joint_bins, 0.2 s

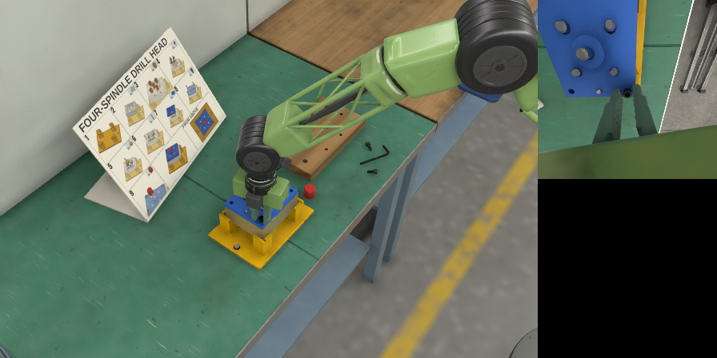R joints -18 50 83 0 48 107, 943 278 112, 0 0 -100, -100 -2 0, 18. Torso joints 657. Base. Camera 586 1025 1202, 27 -60 -75, -91 -42 0

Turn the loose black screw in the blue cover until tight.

128 128 128 128 128 66 45 128 128 128 128
